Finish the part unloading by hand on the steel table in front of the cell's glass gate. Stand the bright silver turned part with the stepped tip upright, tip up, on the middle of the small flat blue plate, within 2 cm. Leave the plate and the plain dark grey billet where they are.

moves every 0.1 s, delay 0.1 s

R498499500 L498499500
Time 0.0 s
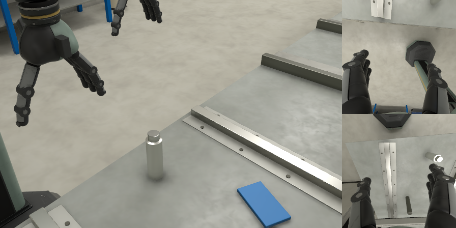C534 R448583386500600499568500573126t500425645i523574647m500574647r477574647e374509378 L475586493501600501432501427126t500576645i523426647m500426647r477426647e427490550

hold
L499499501
L500499502499499499500
L500500503498498499500
L500500505497497499500
L501501506496497500500
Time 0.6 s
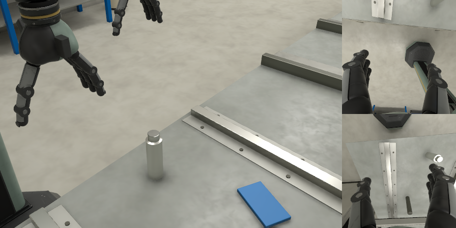C534 R448583386500600499568500573126t500425645i523574647m500574647r477574647e374508378 L475586494502600498434500425126t500576645i523426647m500426647r477426647e426492553

L501502507496497500500e500512515
L501503507496496499500
L501503507495495499500e499516518
L500505507494495499500
L500507506493496500500e500522520
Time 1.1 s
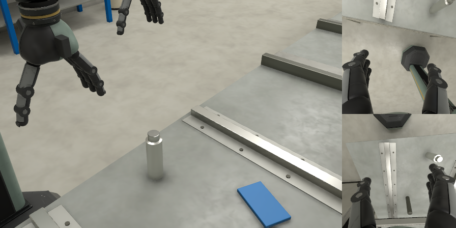C534 R448583386500600499568500573126t500425645i523574647m500574647r477574647e374508378 L477589498503599489440492421126t500576645i523426647m500426647r477426647e424499562

L500508504493496500500e502526520
L500510502493496500500e503528519
L500511500493496501500e503529518
L499512497492497501500e505531517
L498514494492498501500e507533516
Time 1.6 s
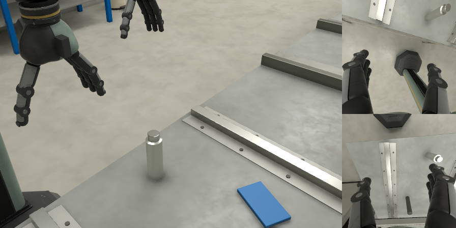C534 R448583386500600499568500573126t500425645i523574647m500574647r477574647e374509378 L478595498502597474445480419126t500576645i523426647m500426647r477426647e425515573

L498514491493499501500e509534513
L497514487493500501500e511536509
L497514483493501501500e513536507
L496514480493502501500e516535503
L496512477494503501500e518533500
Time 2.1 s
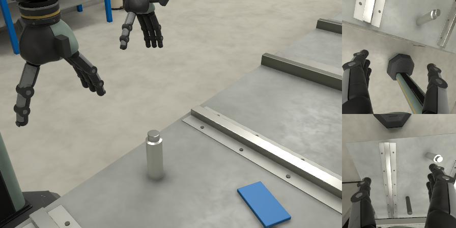C534 R448583386500600499568500573126t500425645i523574647m500574647r477574647e374509378 L477602492500593463446468422126t500576645i523426647m500426647r477426647e429530578

L495511474495504500500e520531496
L495509472496505499500e522529493
L495507471496506499500e523526490
L495505471497506498500e523522487
L495503471498506497500e523517485
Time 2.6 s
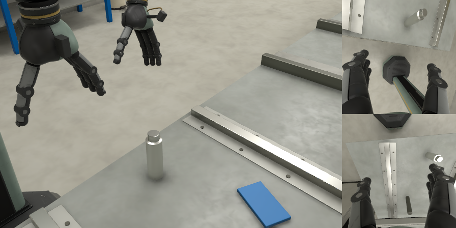C534 R448583386500600499568500573126t500425645i523574647m500574647r477574647e374508378 L475608475496589454438462431126t500576645i523426647m500426647r477426647e442549574

L494501472499507497500
L495500473500508496500e525509481
L496499475501508495500
L497496477501507494500
L497495479502507494500
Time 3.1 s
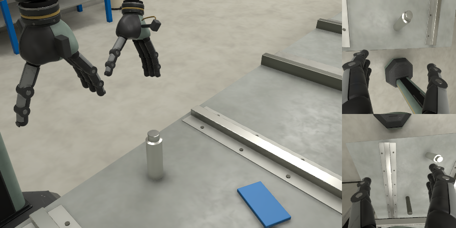C534 R448583386500600499568500573126t500425645i523574647m500574647r477574647e374509378 L473609462496589455427467440126t500576645i523426647m500426647r477426647e452553566

Re502500502 L498495482502507493500e518494480
L499494484503506493500
L501492485503507491500
L502493488503506492500e511487483
L502493491503504493500
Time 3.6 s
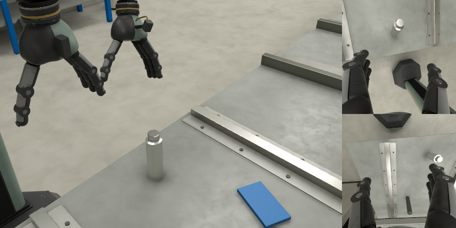C534 R448583386500600499568501573126t500425645i523574647m500574647r477574647e374508378 L473606453503592460416481449126t500576645i523426647m500426647r477426647e462549554

L503492492503503492500e508485486
L502493494504503493500
L503492496503503493500e504486488
L503493497503502494500
L503493498502502495500
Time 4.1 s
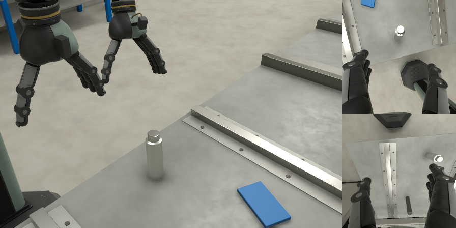C534 R448583386500600499568500573126t500425645i523574647m500574647r477574647e374509378 L476602450513593465412495453126t500576645i523426647m500426647r477426647e465541548

L502494498502502496500
L502496499502501496500e502491494
L501496499
L500497500501500498500
hold
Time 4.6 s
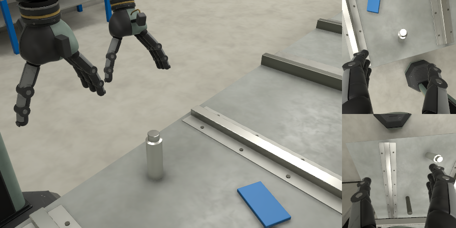C534 R448583386500600499568500573126t500425645i523574647m500574647r477574647e374508378 L477600449518593467411501454126t500576645i523426647m500426647r477426647e465538546

hold
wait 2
L497498499
hold
L497498500
hold
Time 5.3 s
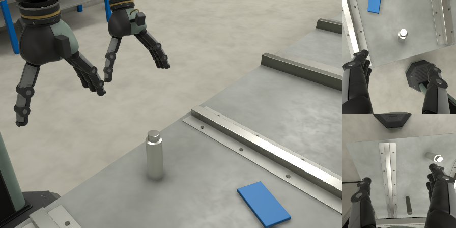C534 R448583386500600499568500573126t500425645i523574647m500574647r477574647e374508378 L477600449518593468411502454126t500576645i523426647m500426647r477426647e465538545

hold
L499499500
Li500499500r500499500
Li500493497r500493497
Li500486493r500486493
Li500482490r500482490
Li500479487r500479487
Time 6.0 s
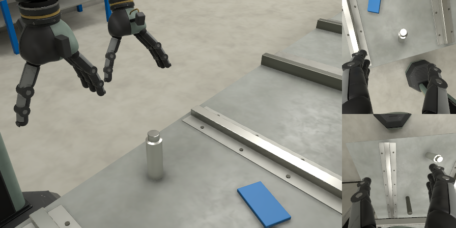C534 R448583386500600499568500573126t500425645i523574647m500574647r477574647e374508378 L477600449518593468411502454126t500576645i523420644m500426647r477420644e465538545

Li500485489r500485489
Li500490492r500490492
hold
hold
L499506495498500499500t500497500m500503500
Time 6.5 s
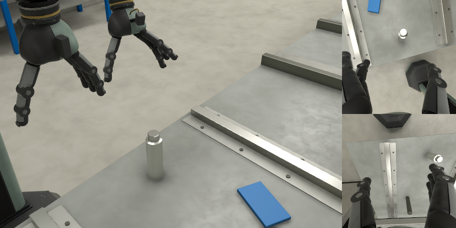C534 R448583386500600499568500573126t500425645i523574647m500574647r477574647e374508378 L477600449518593468411502454126t500576645i523399630m500426647r477399630e465538545

L501513489496500498500t500494500m500506500
L502517488495500498500t500491500m500509500
L502517488495500497500t500489500m500510500
L502516488495500497500t500490500m500511500
L503516488495500497500t500492500m500511500
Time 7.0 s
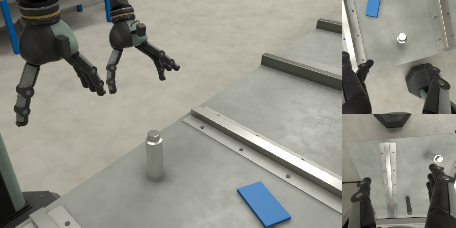C534 R448583386500600499568500573126t500425645i523574647m500574647r477574647e374508378 L478608443522589461411502454110t500565645i523398630m500437647r477398630e466542545

L503516488495500497500t500494500m500511500
L502516489495500498500t500494500m500510500
L502516489495500498500t500494499m500504500
L502516489495500497500t500493499m500504500e502504498
L503517490496500497500m500500499
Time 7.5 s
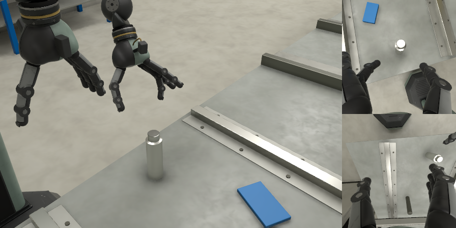C534 R448583386500600499568500573126t500425645i523574647m500574647r477574647e374508378 L481617437525585453411501454088t500556645i523398630m500450647r477398630e468545544

L504515491496500498500t500496501i500501501m500514500r500501501
L502509495t500502500i500499499m500501500r500499499
L500502499499500499500t500499500
Li500499499m500499500r500499499
Lt500496500m500498500
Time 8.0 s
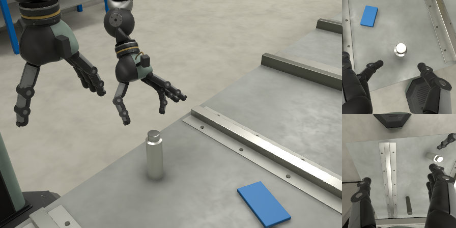C534 R448583386500600499568500573126t500425645i523574647m500574647r477574647e374508378 L483623434528582450411502454081t500553645i523398629m500454647r477398629e468547543

L498500499t500498500m500501500
L501507493t500495500m500504500
L504515487t500495500
L506521484m500505500
L507524483t500496500m500504500
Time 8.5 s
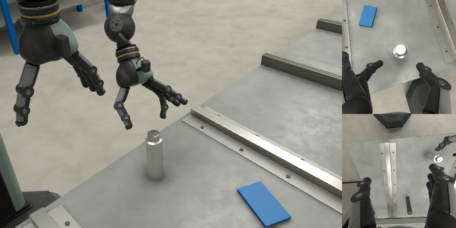C534 R448583386500600499568500573126t500425645i523574647m500574647r477574647e374508378 L483626431527582450411502454074t500549645i523397629m500457647r477397629e470547540

L507524485
L505520488t500497500
L503515492
L502510494t500501500m500501500e504502489
L501505496t500496499i500502502m500508499r500502502
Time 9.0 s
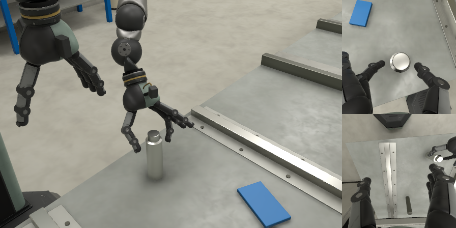C534 R448583386500600499568500573126t500425645i523574647m500574647r477574647e374508378 L487639424527582450411502454067t500545645i523397629m500460647r477397629e474550530

Lt500499500i500500501m500500499r500500501
Lm500501500
Lt500498500m500496500
Lm500502501
L498498501t500495500i500499499m500506500r500499499
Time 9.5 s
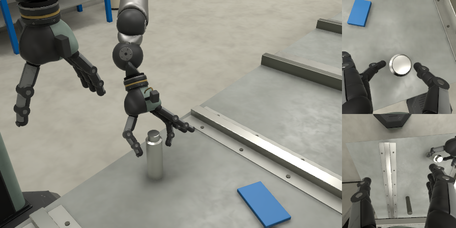C534 R448583386500600499568500573126t500425645i523574647m500574647r477574647e374508378 L488640423527582450411502454063t500543645i523399630m500462646r477399630e474550528

Lt500492500m500510500
Lt500489500m500511500
Lt500488500m500512500
Lt500488500m500510500
Lt500488500m500505500
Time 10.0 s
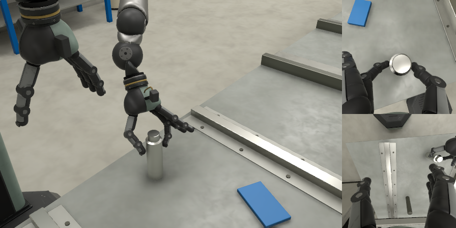C534 R448583386500600499568500573126t500425645i523574647m500574647r477574647e374508378 L487640423528582450411502454042t500533645i523399631m500473647r477399631e474550529

Lt500493498i500499499m500513496r500499499
Lt500481493i500502501m500531486r500502501
Lt500471487i500505504m500546474r500505504
Lt500469486i500507505m500545473r500507505
Lt500468486i500505504m500546473r500505504
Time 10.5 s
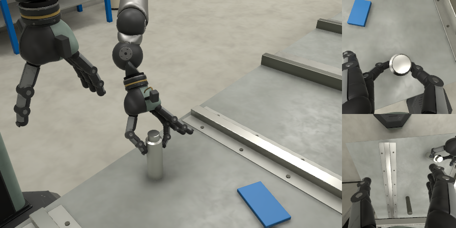C534 R448583386500600499568500573126t500425645i523574647m500574647r477574647e374508378 L488640423527582450411502454035t500529645i523405636m500476646r477405636e474550529

Li500503502r500503502
Li500501501r500501501
L498496501
L498492501i500502501r500502501
L498487500
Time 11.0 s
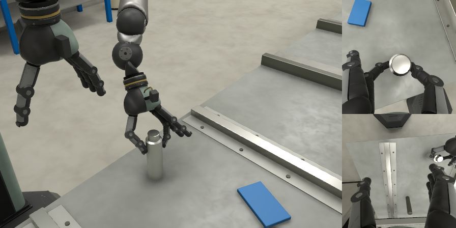C534 R448583386500600499568500573126t500425645i523574647m500574647r477574647e374508378 L487640423527582450411502454034t500528645i523410639m500476646r477410639e474550529

L498482499
L498480498i500503502r500503502
L497479500
hold
L498491500
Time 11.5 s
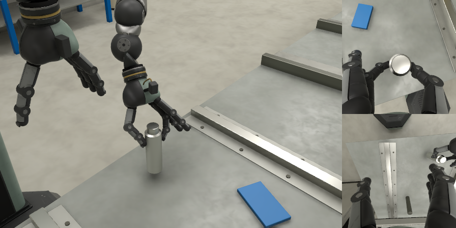C534 R448583386500600499568500573126t500425645i523574647m500574647r477574647e374508377 L487634423527582450411502454034t500528645i523414642m500476646r477414642e474548530

Li500499499r500499499
hold
L499495500
L503494499499499500500i500502501r500502501
L508494497499498500500
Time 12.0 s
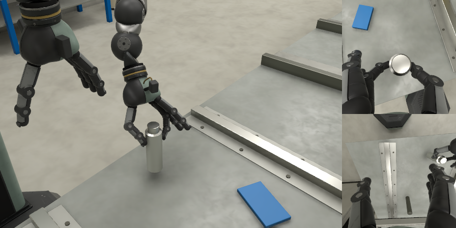C534 R448583386500600499568501573126t500425645i523574647m500574647r477574647e374508378 L488633423527582450411502454035t500528645i523414641m500476646r477414641e474548530

L515494494500497500500i500504502r500504502
L519494492500496500500
L525494491500495499500e504496484
L528494489500495499500i500503501r500503501
L533493487500494499500
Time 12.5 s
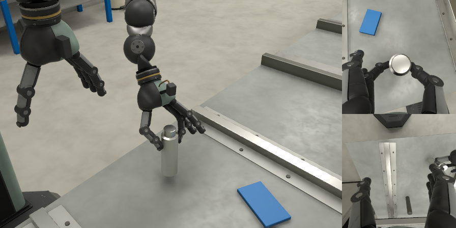C534 R448584386500600499568500573126t500425645i523574647m500574647r477574647e374509378 L501633418531582452415502447035t500528645i523418644m500476646r477418644e475547523

L536492485499493500500
L538492484499493500500i500503501r500503501
L539492483500492499500e505497467
L540492482500492499500
L541492482499492499500
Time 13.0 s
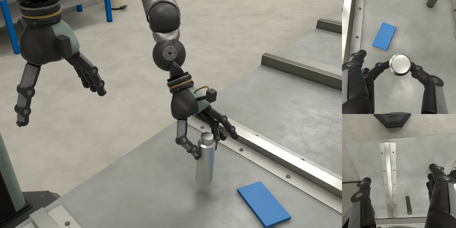C534 R448583386500600499568501573126t500425645i523574647m500574647r477574647e374508377 L523632408537582457423501436034t500528645i523422645m500476646r477422645e478546508

L540493483500492499500
L539491483500493499500
L536492484500494499500
L533492487499495499500
L529495489
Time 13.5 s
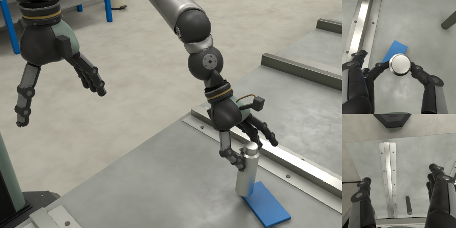C534 R448583386500600499568501573126t500425645i523574647m500574647r477574647e374508377 L545632398542582462432501427034t500528645i523423645m500476646r477423645e477549488

L525497492500499499500
L516503495
L507506497
L501507500
L499502501
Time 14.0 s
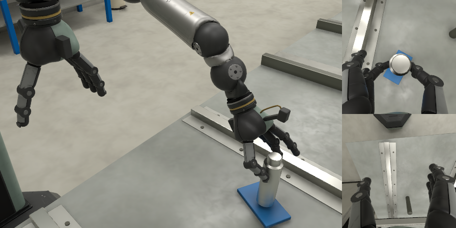C534 R448583385500600499568501573126t500425645i523574647m500574647r477574647e374508377 L554637395542582462432501427034t500528645i523423645m500476646r477423645e474555477

L498498502
hold
hold
hold
L498498501t500476491m500537482
L497498502t500491498m500514496
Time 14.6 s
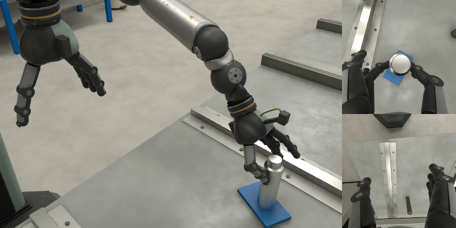C534 R448583386500600499568500573126t500425645i523574647m500574647r477574647e374508377 L554637395543582462432501427034t500528645i523423645m500476646r477423645e474555477

L496497503t500501500m500500501
L496495503m500499500
L493489505
L490484508t500500499m500500499
L487476511t500502500m500498500
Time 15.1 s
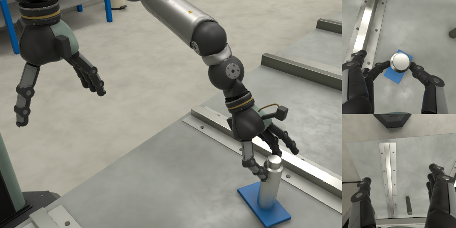C534 R448583386500600499568500573126t500425645i523574647m500574647r477574647e374508378 L553634396543582462432502427039t500531645i523423645m500474647r477423645e475554479

L485469514t500506500i500492496m500492500r500492496
L484463514t500510500i500486492m500489500r500486492
L484462513t500512500i500486492m500487500r500486492
L486466511t500513500i500487492m500487500r500487492
L489473508t500513500i500490493m500487500r500490493
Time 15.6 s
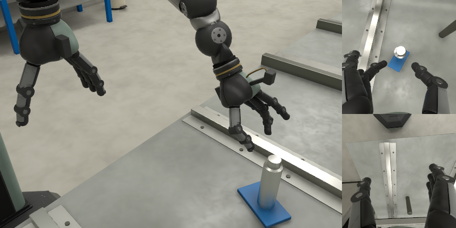C534 R448583386500600499568500573126t500425645i523574647m500574647r477574647e374508378 L546616403543582462432502426059t500540645i523410638m500463647r477410638e477543493

L494484504t500509500i500492494m500491500r500492494
Lt500504500i500493495r500493495
Li500495496r500495496
L498499500
hold
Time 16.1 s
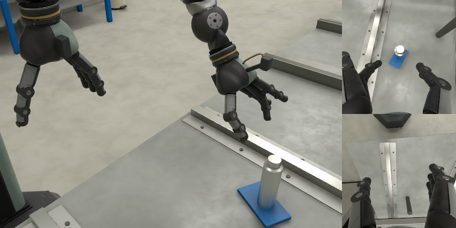C534 R448583386500600499568500573126t500425645i523574647m500574647r477574647e374508378 L544611405543582462432501427079t500549645i523398630m500453647r477398630e477539497

Li500498498r500498498
Li500497498r500497498
hold
Li500496497r500496497
Li500498498r500498498
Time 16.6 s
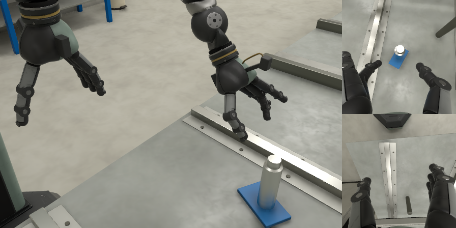C534 R448583386500600499568500573126t500425645i523574647m500574647r477574647e374508378 L544611405543582462432501427079t500549645i523399631m500453647r477399631e477539497

hold
hold
Li500498498r500498498
Li500497497r500497497
hold
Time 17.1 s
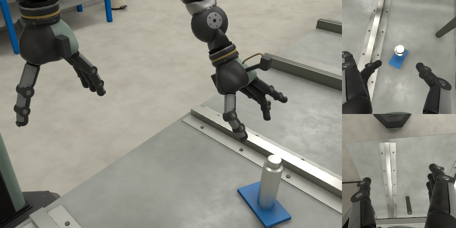C534 R448583386500600499568500573126t500425645i523574647m500574647r477574647e374508378 L544611405543582462432501427079t500549645i523400631m500453647r477400631e477539497

hold
hold
hold
hold
hold
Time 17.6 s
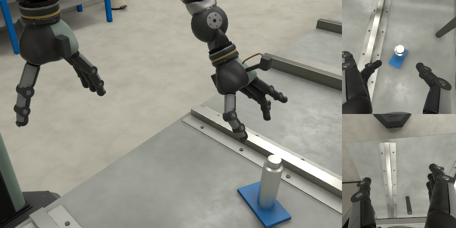C534 R448583386500600499568500573126t500425645i523574647m500574647r477574647e374508378 L544611405543582462432501427079t500549645i523400631m500453647r477400631e477539497

done
